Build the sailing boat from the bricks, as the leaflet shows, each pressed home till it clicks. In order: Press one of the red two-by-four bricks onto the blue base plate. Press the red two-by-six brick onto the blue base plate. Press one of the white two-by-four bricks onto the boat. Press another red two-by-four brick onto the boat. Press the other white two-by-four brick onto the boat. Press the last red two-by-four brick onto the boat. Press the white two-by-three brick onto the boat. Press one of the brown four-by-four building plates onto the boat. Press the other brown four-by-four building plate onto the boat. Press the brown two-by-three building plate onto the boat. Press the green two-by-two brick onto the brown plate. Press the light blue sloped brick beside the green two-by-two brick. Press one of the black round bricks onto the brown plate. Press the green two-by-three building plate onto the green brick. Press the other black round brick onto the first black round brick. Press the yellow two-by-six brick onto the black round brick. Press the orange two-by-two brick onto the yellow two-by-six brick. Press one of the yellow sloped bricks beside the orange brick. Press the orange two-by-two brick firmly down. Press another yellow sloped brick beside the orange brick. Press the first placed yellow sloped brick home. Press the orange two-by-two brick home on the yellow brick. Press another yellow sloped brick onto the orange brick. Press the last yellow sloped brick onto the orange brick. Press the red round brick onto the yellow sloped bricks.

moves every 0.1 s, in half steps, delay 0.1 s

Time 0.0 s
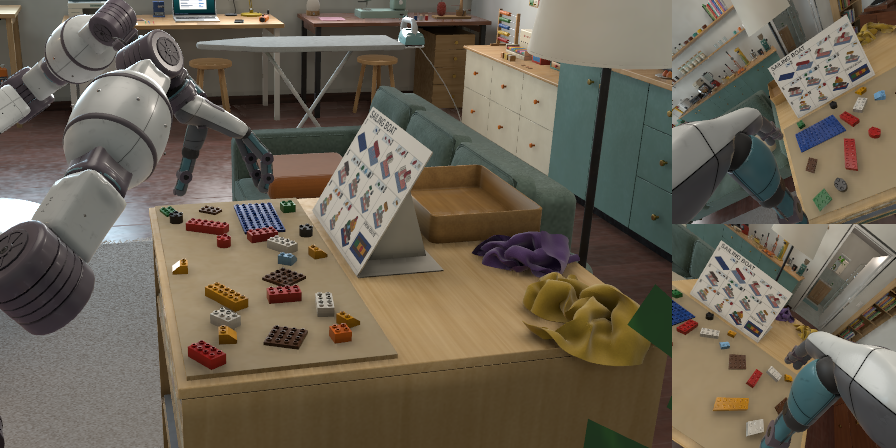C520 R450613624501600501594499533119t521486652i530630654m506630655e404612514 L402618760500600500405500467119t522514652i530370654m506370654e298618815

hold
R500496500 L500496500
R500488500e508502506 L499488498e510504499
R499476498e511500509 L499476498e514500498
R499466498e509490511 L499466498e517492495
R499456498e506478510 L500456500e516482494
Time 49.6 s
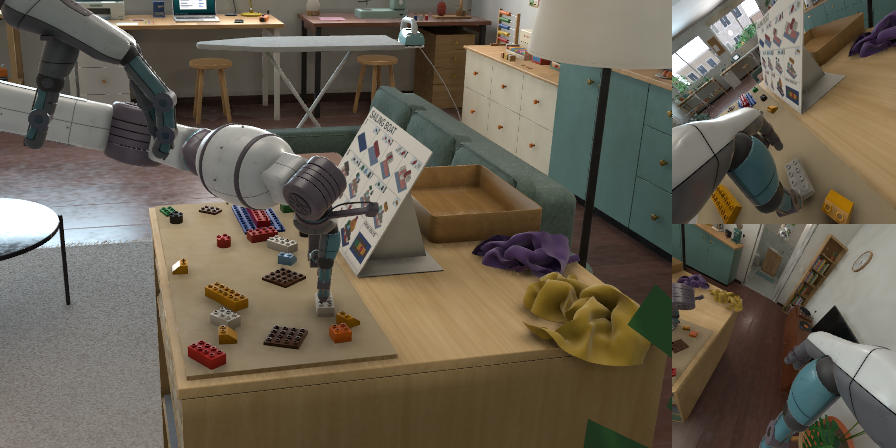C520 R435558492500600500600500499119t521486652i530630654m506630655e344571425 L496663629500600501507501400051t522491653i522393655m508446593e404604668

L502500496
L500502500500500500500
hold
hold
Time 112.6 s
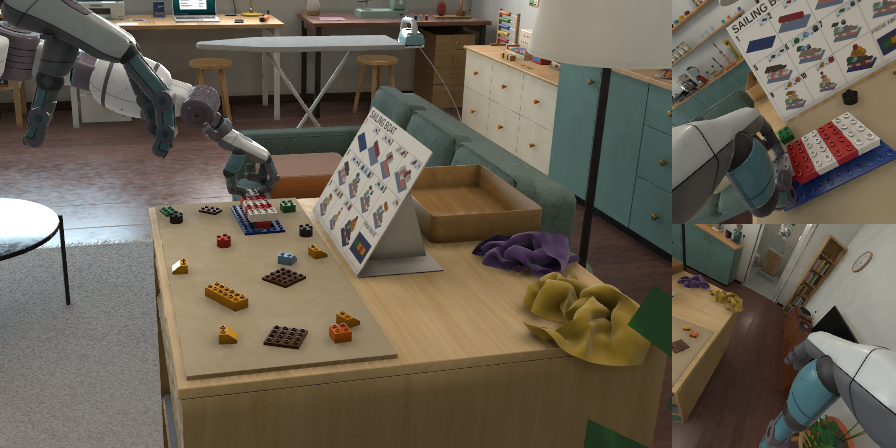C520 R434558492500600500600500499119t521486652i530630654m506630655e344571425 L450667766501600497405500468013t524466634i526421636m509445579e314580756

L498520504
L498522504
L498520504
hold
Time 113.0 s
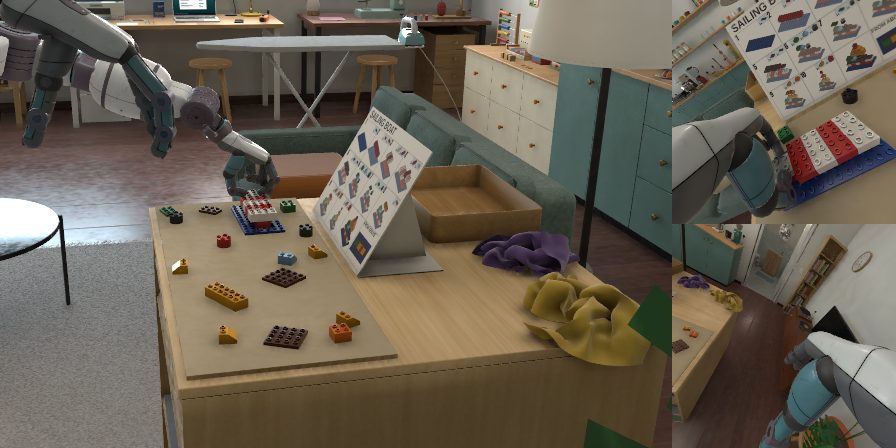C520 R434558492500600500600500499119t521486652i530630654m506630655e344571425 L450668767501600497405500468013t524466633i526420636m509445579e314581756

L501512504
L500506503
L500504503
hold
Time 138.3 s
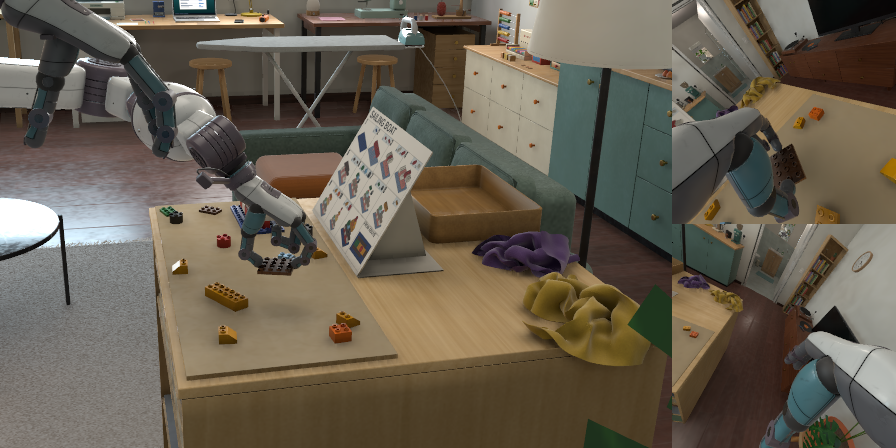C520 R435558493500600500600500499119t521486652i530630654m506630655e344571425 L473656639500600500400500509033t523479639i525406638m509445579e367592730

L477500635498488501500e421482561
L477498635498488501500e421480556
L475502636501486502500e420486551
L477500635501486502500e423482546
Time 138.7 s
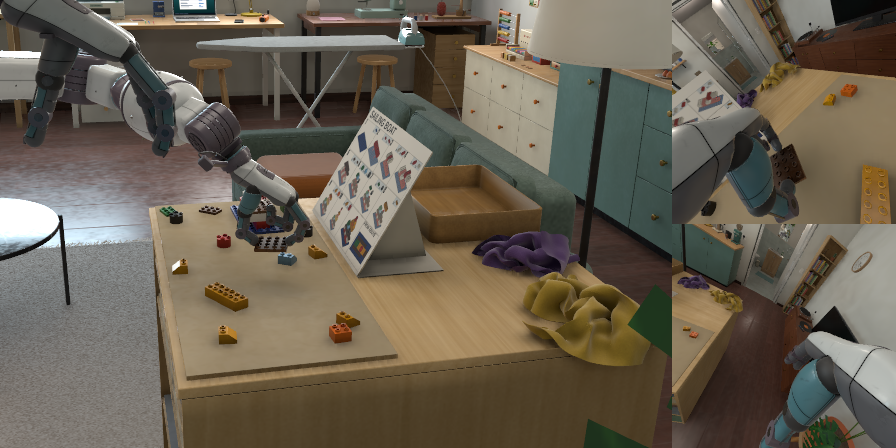C520 R435558493500600500600500499119t521486652i530630654m506630655e344571425 L468656666500600499400500500033t523479639i525406638m509445579e351589742

L477498635500488500500e426478541
L476502633500488500500
L476500633500488500500
L477500635500488500500
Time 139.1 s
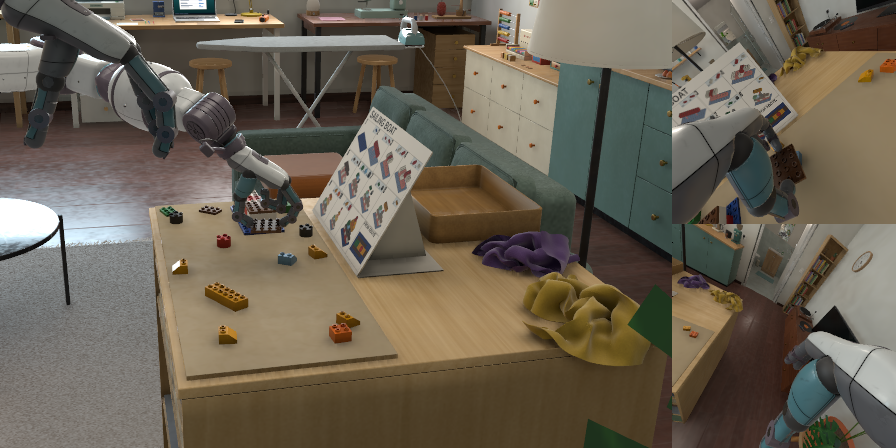C520 R435558493500600500600500499119t521486652i530630654m506630655e344571425 L464656693500600499400500491033t523479639i525406638m509445579e336585750

L475500636500486500500
L476500633500486500500
L476500633500488500500
L477500635500488500500
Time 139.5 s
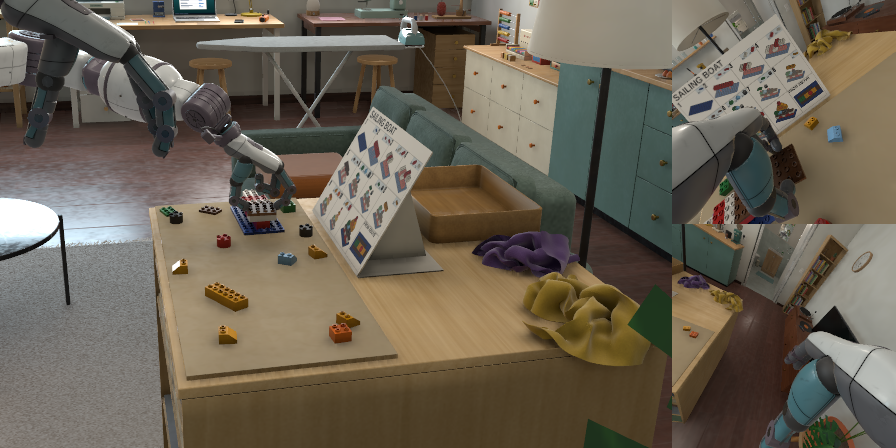C520 R435558493500600500600500499119t521486652i530630654m506630655e344571425 L459656720500600499402500482033t523479639i525406638m509445579e323582754

L476506633502488499500e460482512
L478508626502488499500
L482508607502490499500
L484512585501492502500
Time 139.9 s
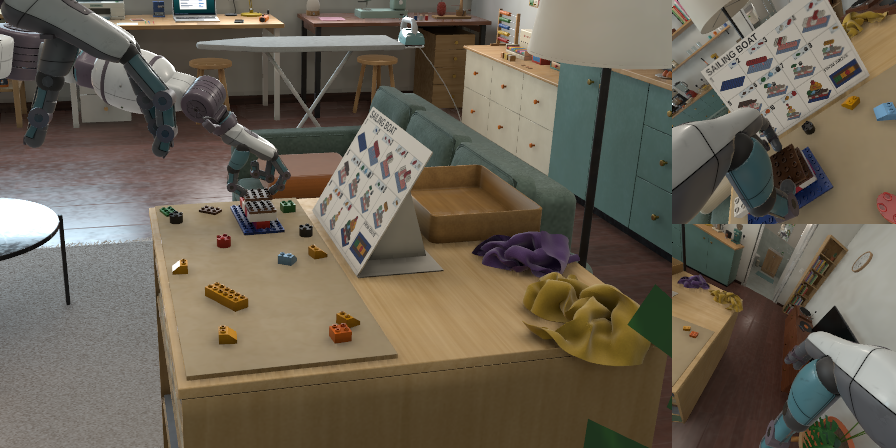C520 R435558493500600500600500499119t521486652i530630654m506630655e344571425 L455657745501600499403500475033t523479639i525406638m509445579e316580756

L491508553501494502500
L495504528
hold
Lt502476492i502521493
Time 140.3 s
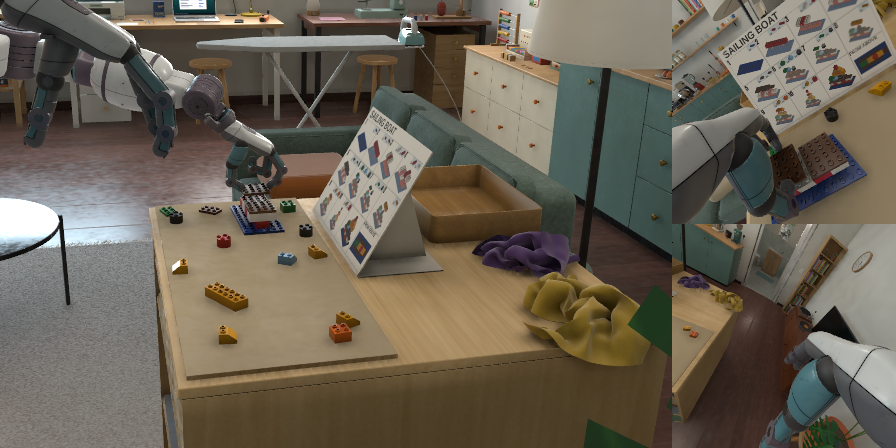C520 R435558493500600500600500499119t521486652i530630654m506630655e344571425 L453658755500600499404500471033t523479639i525406638m509445579e315580756

hold
hold
L500506500498500501500
L500510500498498504500
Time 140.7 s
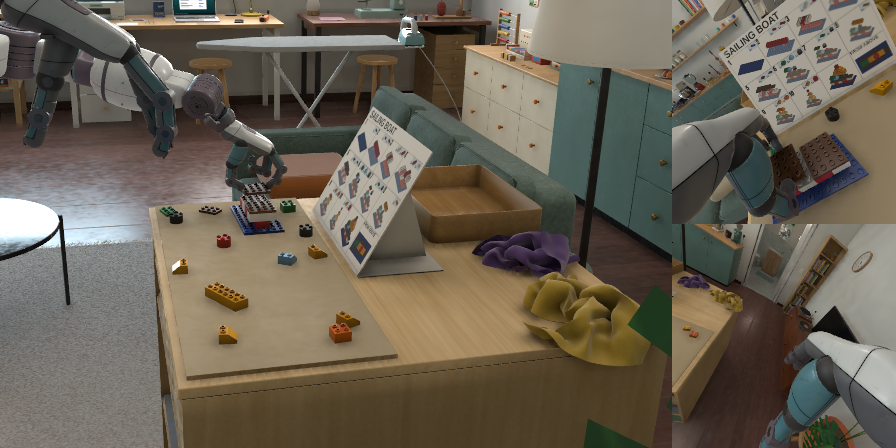C520 R435558493500600500600500499119t521486652i530630654m506630655e344571425 L453658755500600499404500471033t524479638i524405639m509445579e315580756

L500516500498498504500
L502516499498498504500
L502518499
L503514497
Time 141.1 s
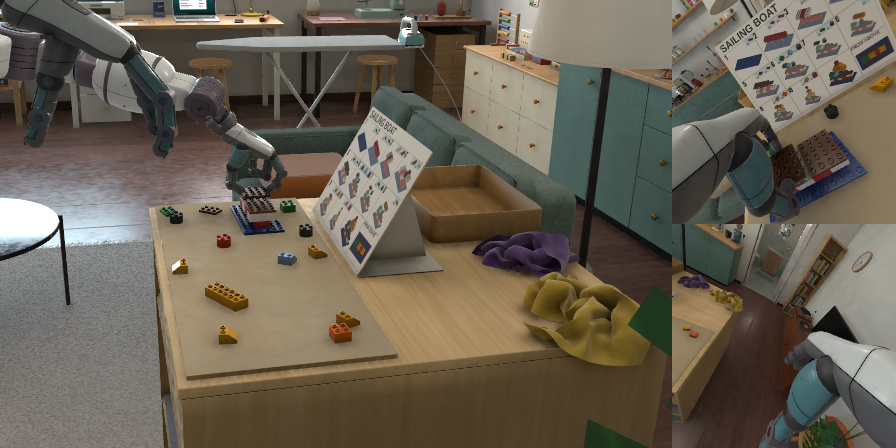C520 R435558493500600500600500499119t521486652i530630654m506630655e344571425 L453661755497600498405497470033t524479638i524405639m509445579e317581756

L500510497
L500506497
hold
L500502500
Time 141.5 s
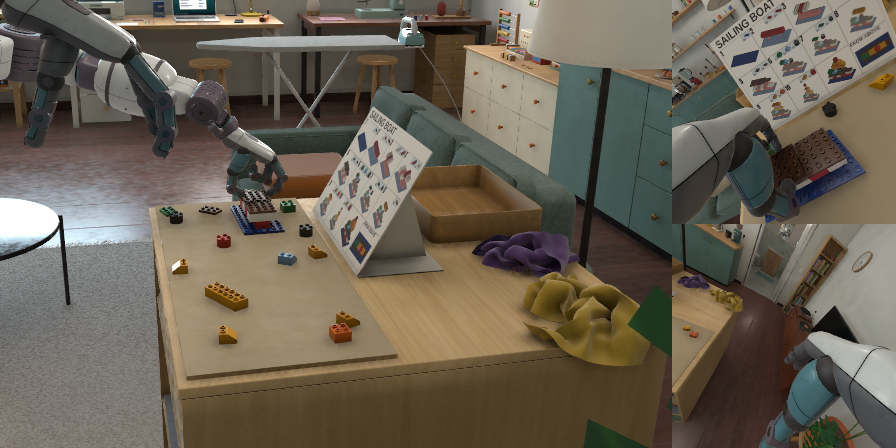C520 R435558493500600500600500499119t521486652i530630654m506630655e344571425 L453663754497600498405497470033t524478638i524405639m509445579e317581756

hold
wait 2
L502502499502504499500
L502502496500508497500
L503502497
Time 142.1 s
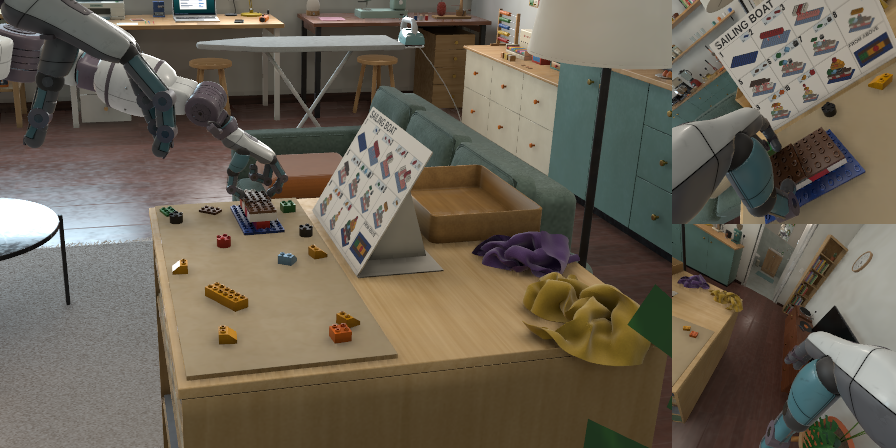C520 R435558493500600500600500499119t521486652i530630654m506630655e344571425 L453663754498600499404498473033t524479638i524405639m509445579e317581756

hold
L502502499
L497502497
hold
L496502498
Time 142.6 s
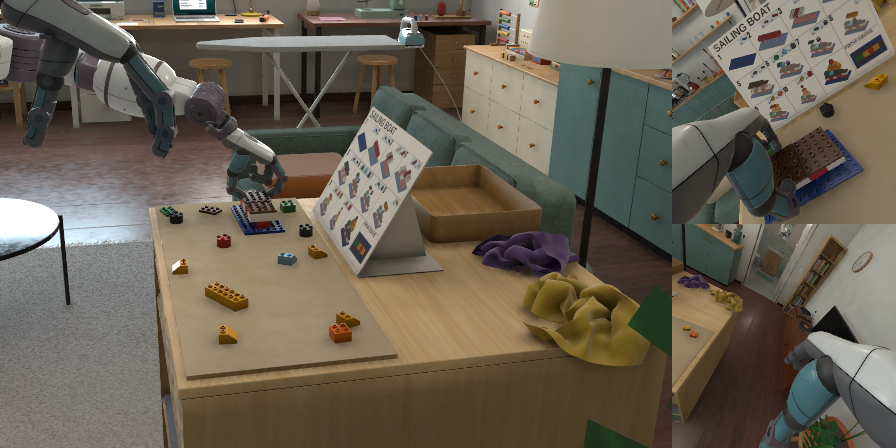C520 R435558493500600500600500499119t521486652i530630654m506630655e344571425 L453663754499600498404498473033t524478638i524405639m509445579e317581756

L497506500
L500510503
L498522504
L497538505t500477493i504522493
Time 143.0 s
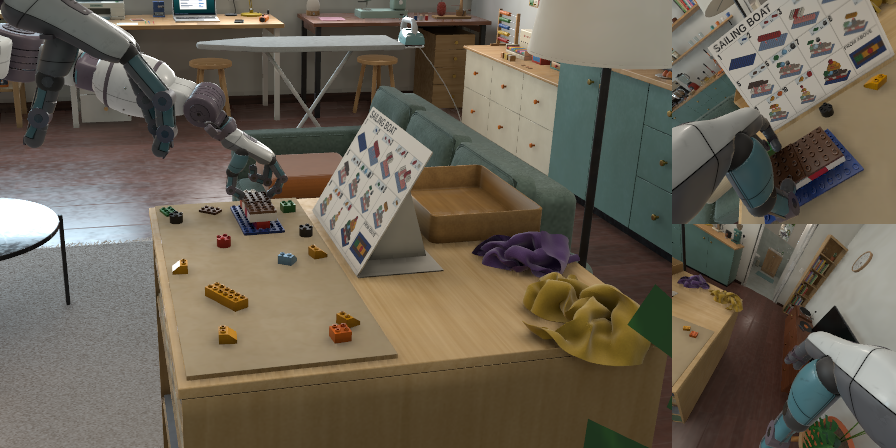C520 R434558492500600500600500499119t521486652i530630654m506630655e344571425 L453663754499600498404498474033t524478638i524405639m509445579e317581756

L494550508
L492560509
L494562508
Lt501478495i503523493
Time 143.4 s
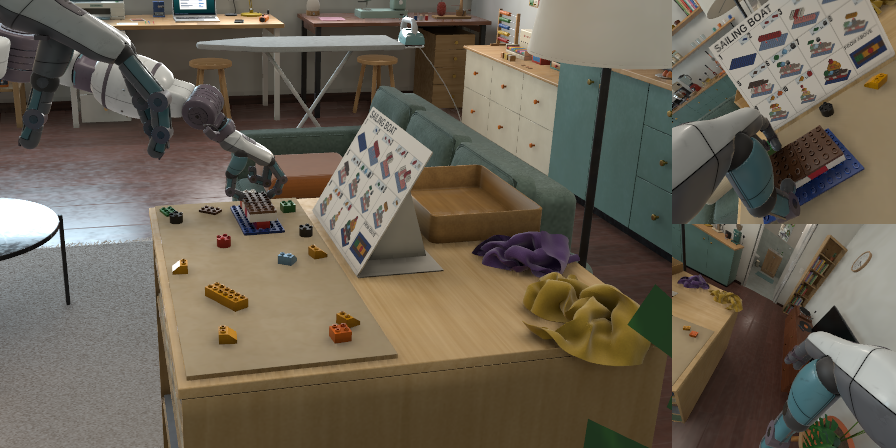C520 R434558491500600500600500499119t521486652i530630654m506630655e344571425 L453665754501600498404500473034t525479636i524404637m509445579e317582756

hold
L495550507
L497538505
L498526504t500479497i502522495
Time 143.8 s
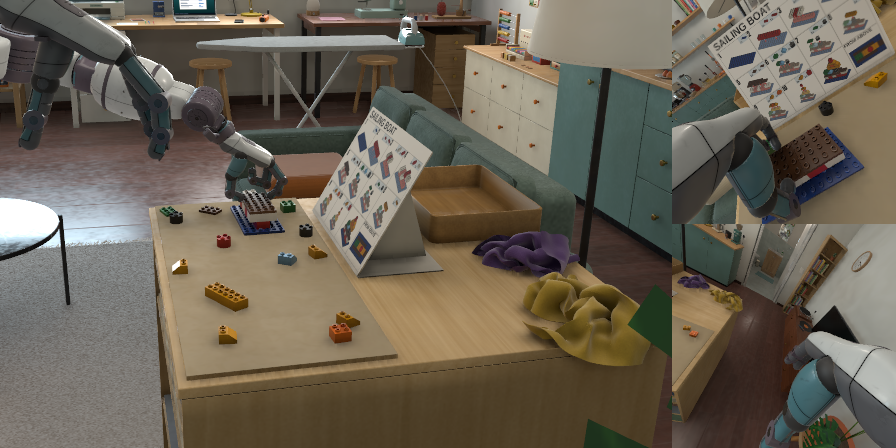C520 R434558492500600500600500499119t521486652i530630654m506630655e344571425 L453665754500600498404500474034t525479636i524404636m509445579e317582756

L500512503
L501502502
L500500503
hold
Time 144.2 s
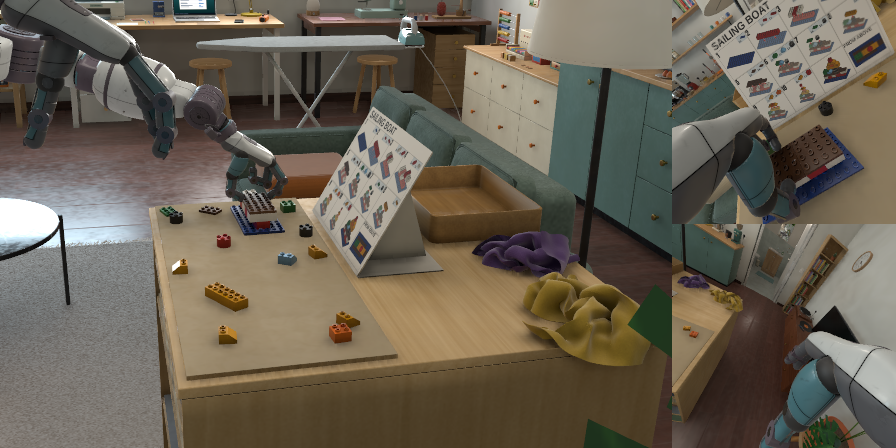C520 R435558493500600500600500499119t521486652i530630654m506630655e344571425 L453665754499600498404498474033t524479638i524405637m509445579e317582756

Lt501477494i504522493
hold
hold
L500502500t500488497i501512497
Lt499500500i499500500
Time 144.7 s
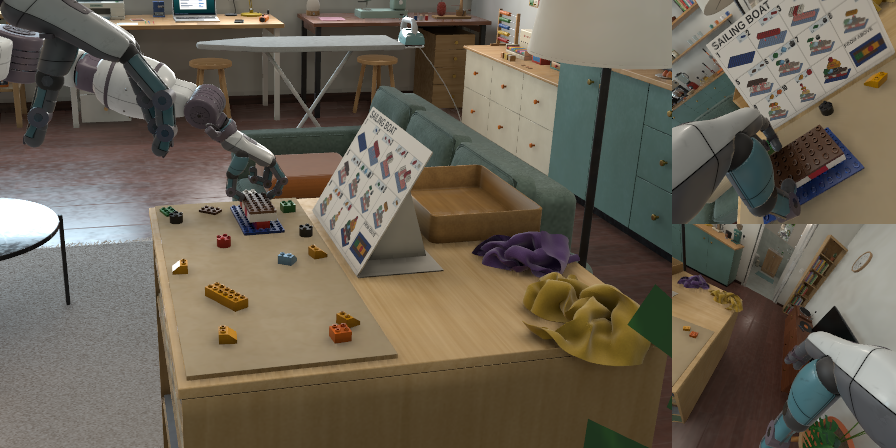C520 R435558493500600500600500499119t521486652i530630654m506630655e344571425 L453664754498600498404498473033t525479638i524405638m509445579e317582756

Lt499501501i499499501
L500500500t499501502i499499502
L500496500t499502503i499498503
L500488500t498502504i499498504
L500472500t499502503i499498504
